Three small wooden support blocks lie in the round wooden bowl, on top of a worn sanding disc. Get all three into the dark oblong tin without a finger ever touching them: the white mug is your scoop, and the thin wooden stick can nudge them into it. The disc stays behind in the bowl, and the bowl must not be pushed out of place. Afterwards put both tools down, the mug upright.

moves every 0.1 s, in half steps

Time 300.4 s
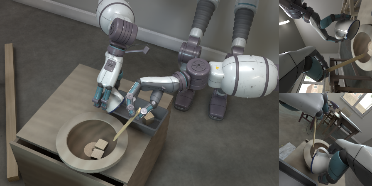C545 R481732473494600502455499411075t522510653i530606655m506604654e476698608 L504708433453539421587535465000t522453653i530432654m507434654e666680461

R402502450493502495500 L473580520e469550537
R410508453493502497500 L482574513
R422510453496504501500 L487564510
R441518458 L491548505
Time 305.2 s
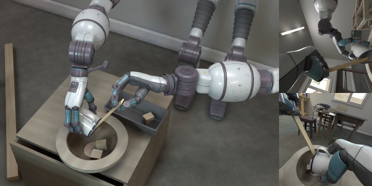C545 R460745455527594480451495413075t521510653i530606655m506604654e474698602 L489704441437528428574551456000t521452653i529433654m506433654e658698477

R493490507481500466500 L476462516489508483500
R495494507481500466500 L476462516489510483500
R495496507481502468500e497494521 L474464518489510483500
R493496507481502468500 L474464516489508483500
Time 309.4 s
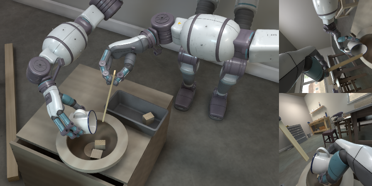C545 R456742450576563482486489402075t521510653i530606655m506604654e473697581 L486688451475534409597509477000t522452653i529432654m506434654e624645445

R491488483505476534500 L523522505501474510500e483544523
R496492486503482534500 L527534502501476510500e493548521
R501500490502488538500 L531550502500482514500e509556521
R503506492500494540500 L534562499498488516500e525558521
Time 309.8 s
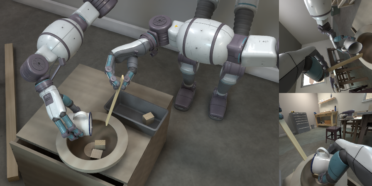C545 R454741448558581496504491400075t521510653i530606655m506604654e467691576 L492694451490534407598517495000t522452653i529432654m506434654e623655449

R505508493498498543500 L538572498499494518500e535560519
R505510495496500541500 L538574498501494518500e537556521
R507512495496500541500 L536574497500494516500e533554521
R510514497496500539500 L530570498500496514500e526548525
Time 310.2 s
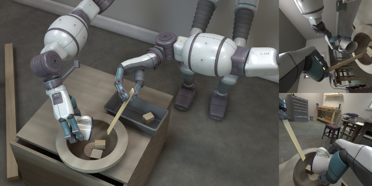C545 R454744446533594495508492401075t521510653i530606655m506604654e465690582 L499709451490533406596529500000t522452653i529432654m506434654e629666453

R514522500497500537500 L520574499499498510500e517544522
R518528499497500533500 L510568501499498508500e505536521
R520532501498500529500 L502566500e497532521
R520534501498500527500 L500556500499500504500e497526521
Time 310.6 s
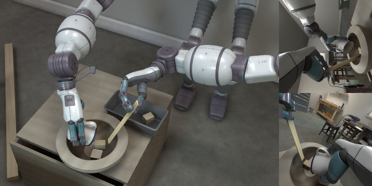C545 R456749446512599494509493401075t522510653i530606655m506604654e466691586 L502721451490533406594534501000t522452653i529432654m506434654e631674457

R518532501499500520500 L500542500499500506500e500522516
R518532501498500516500 L500528502499502508500
R512528502500500512500 L500518500501500506500
R512524500499500508500 L498512500501500506500
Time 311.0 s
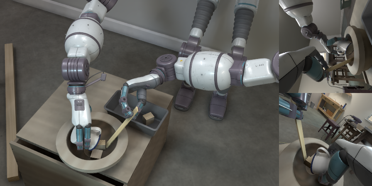C545 R459756446497600493510493401075t522510653i530606655m506604654e469694588 L502729451488532406592539501000t522452653i529432654m506434654e631678460

R508514499 L496508499499500506500t501479492i500511496
R506512501 L494508499499502508500
L492508499499502508500
R502504502 L492506499499500508500
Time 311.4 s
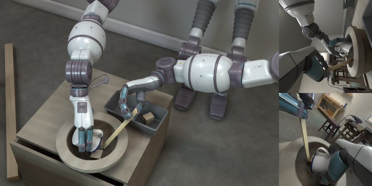C545 R460759446496600493510493401075t522510653i530606655m506604654e470695588 L500731450486531406590543500000t522452653i530432654m506434654e631680462

L494506499498500512500
L495504497496500517500
L499506496497500521500
L499504494496500525500e496514513
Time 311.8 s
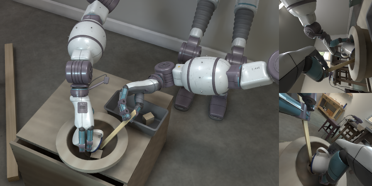C545 R460759446496600493510493401075t522510653i530606655m506604654e470695588 L499732450483528405585552500000t521452653i530432654m506433654e631683464

L499504496497500523500
L497502496496500517500
hold
hold
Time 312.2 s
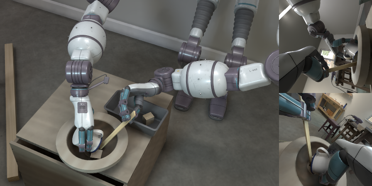C545 R460759446496600493510493401075t522510653i530606655m506604654e470695588 L499732449480524405579562499000t521452653i530433654m506432655e630685466

hold
R500494498500500498500 L498494500500500502500
R498490498499500496500 L498490498
R494484499501500492500 L496480499
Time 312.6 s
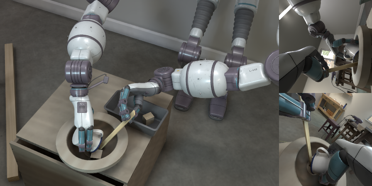C545 R460758446497600493510493401075t522510653i530606655m506604654e470695588 L499731449480524405578562499000t521452653i530433654m506432655e630684466

R492480501500500488500 L494474499
R490476499500500484500 L490468497
R490474501501502482500 L487466496500502498500t503479492i499509497m501513493e496478484
R488472502501506478500 L485460496499508494500e498466474
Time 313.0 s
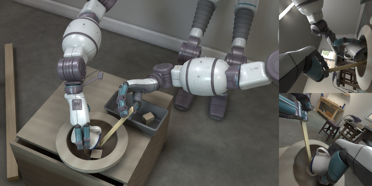C545 R459754446506600493509492401075t522510653i530606655m506604654e468693587 L497726449480524405579562499000t520452653i529433654m506431655e629682464

R486472504500508472500 L481452495498512488500e503456465
R487474508499510468500 L481448493498512484500e505452463
R485474508501512467500 L478446491497514482500e502446461
R487476508501512465500 L477446493499514482500e503444463
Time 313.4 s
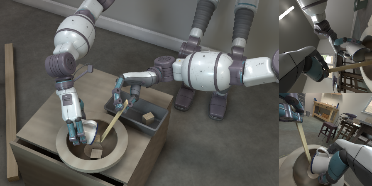C545 R457749447523597492502491400075t522510653i530606655m506604654e467692587 L493717448475525406584554492000t520452653i529433654m506431655e630672457

R487480508499512464500 L477448493499516482500e501442464
R489486510496512462500 L473450496499516482500e497438466
R490490512496514462500 L473454494497518482500t505479492i500508497e495434466
R492490511496514462500 L471454496497518480500
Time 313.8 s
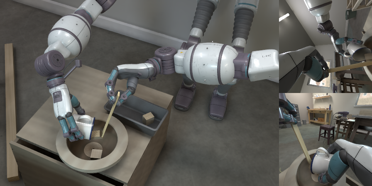C545 R455745449548586487490490401075t521510653i530606655m506604654e468693588 L487706447468528410589541481000t520452653i529433654m506431655e629660450

R494492511496514462500 L475458496497518480500
R495494509498512470500 L477464497498514484500
R495494507497508478500 L486476498499510490500
L492488499
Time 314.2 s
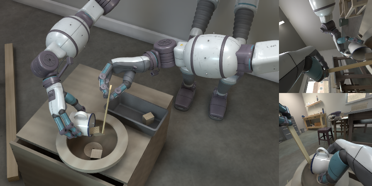C545 R455743450563575481481491402075t521510653i530606655m506604654e471696589 L483700446463530412591530472000t520452653i529433654m506431655e627649445

L498496500502502500500
hold
hold
hold
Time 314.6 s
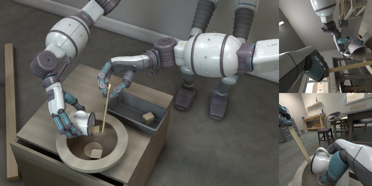C545 R455743451565573480480491402075t521510653i530606655m506604654e472696589 L483699447462531413591529470000t520453653i529433654m506431655e628648445

R500500502499502494500 L496496499500502498500
R499502504498504486500 L490490499499504496500
R499504506494508475500 L482482503497508492500e482462490
R497506508493510469500 L477478505496510488500
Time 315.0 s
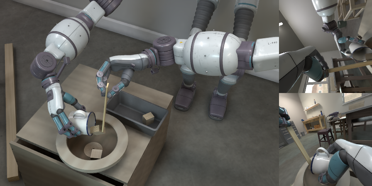C545 R455743451571567477476491403075t521510653i530606655m506604654e474698588 L481697447461531414591526468000t520453653i529433654m506431655e626645444

R497508510493510465500 L475474506496510486500
R497506508491510465500 L473474506498510486500
R499506506491508469500 L475476506498508488500t506479492m501514492
R501508504494506473500 L477480505499506490500
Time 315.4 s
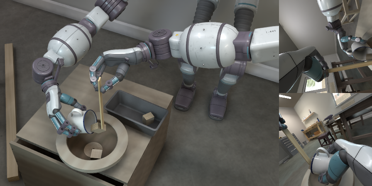C545 R455744453582547468468492406075t521510653i529606655m506604654e479703587 L476692448458532415591516461000t520453653i529433654m505431655e621634442

R498506502495504477500 L479486507499504492500
R500506502495502481500 L479486507499502492500e468466503
R500506500495500482500 L479488507499500492500
R502508500495500482500t504529497m500491499 L479486509497500492500
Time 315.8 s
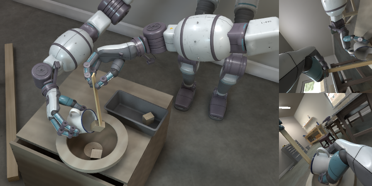C545 R455744453587535465466493406075t521510653i529606655m506604654e482705583 L472690449459534415591510459000t520453653i529433654m505431655e615627443

R500508500496500484500 L481492509499500492500
R500506500496500486500 L481492507499500494500
R502504498496500488500 L483494507499500494500
R504506499496500488500 L485498506497500494500
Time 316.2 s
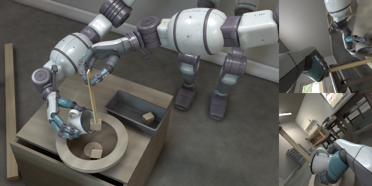C545 R455746453590525464465494407075t521510653i529606655m505604654e484706579 L468688451460535415591504459000t521452653i529433654m505432654e610623444

R504504497497500490500 L486498504497500494500
R506506499497500492500 L489498506499500492500i500511496m501509496
R504504497497500494500 L491496505499500494500
R504502499499500494500 L494498503499500496500e484482504
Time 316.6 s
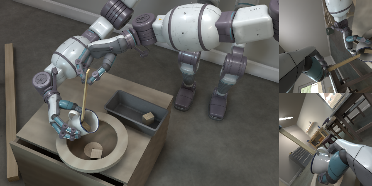C545 R456747452591518464464493407075t522510653i529606655m505604654e486706576 L466687451462535414591499459000t523452653i529431655m506435653e606620445

L496500503e488490504
Le494494501
Lt502479492
hold
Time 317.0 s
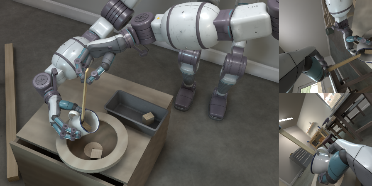C545 R457747452592516464464494407075t522510653i529606655m505604654e486707576 L465688452463535414591498459000t523452653i529431655m506435653e605619445

hold
R500498500 L512490496
R500496500 L523478491
R500492502500500502500 L543462479
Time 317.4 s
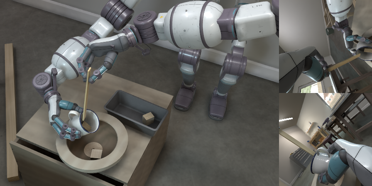C545 R456746452592517464464494407075t522510653i529606655m505604654e486707576 L468685451462535414591498459000t523452653i529431655m506435653e607618444

R503488506 L558456471500500502500e565462474
R508484515503500506500 L573468457503502506500e589480471
R515482522503500508500e498502553 L579492448506504511500e607510472
R519484534505502509500e498502571 L583522435508506515500e626550477
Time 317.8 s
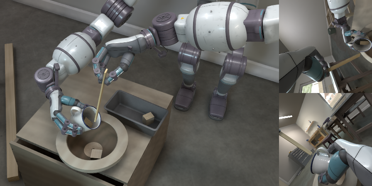C545 R458744455591520464465494407075t522510653i529606655m505604654e486707582 L480680444460536416591502458000t523452653i529431655m506435653e623614439

R524484539506502511500e499502579 L584540427511506519500t501479493i500512496e633576486
R526484543506502513500 L584552425511506521500e637594498
R529480544506502513500 L584554425511508521500e635602510
R529482548508502515500t501529497i500481498 L579548430509508521500e627602522
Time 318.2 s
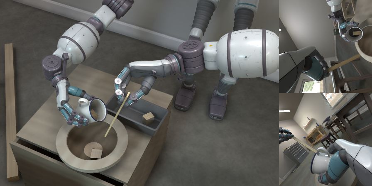C545 R464741464588531464463496407075t522510653i529606655m505604654e486707599 L498690428451537421587519454000t523452653i529431655m506435653e650630437

R532484554508502515500 L572544437509506519500e612598530
R540486567509502519500 L552534454506504513500e579578529
R548490580512504525500 L534522471503502508500e550554523
R556492593514504528500 L514508488501502504500e522528513
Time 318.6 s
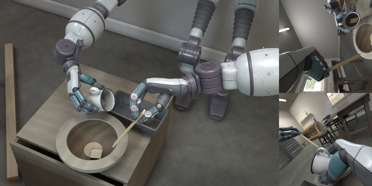C545 R472739478580548464461497408075t521510653i529606654m506604654e486703620 L507695419446536424584528453000t523452653i529431655m506435653e667645442

R561492598517504530500 Le507510505
R562496594517504532500 L500502498498500502500t500479492i500512495m501508496
R560500580517502532500e492436600
R555510555517502532500e492452566
